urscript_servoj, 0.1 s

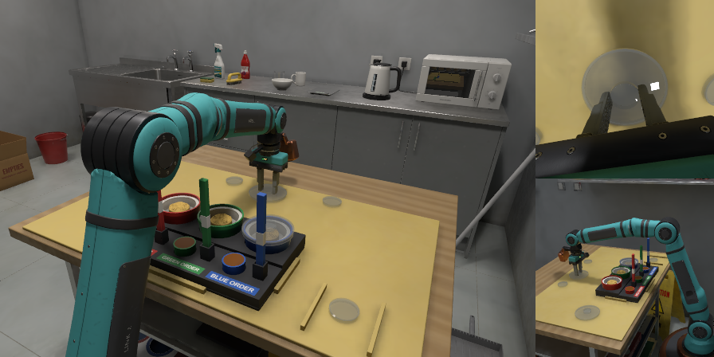R joints 3 16 87 0 77 4, 817 -34 33, 0 0 -100, 11 99 0, 39. Camera -148 -383 527, 86 31 -41, 35 -94 2
servoj([0.0446, 0.2817, 1.5139, -0.0021, 1.3402, 0.0708])
rq_move(165)

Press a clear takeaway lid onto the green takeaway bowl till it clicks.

rq_move(170)
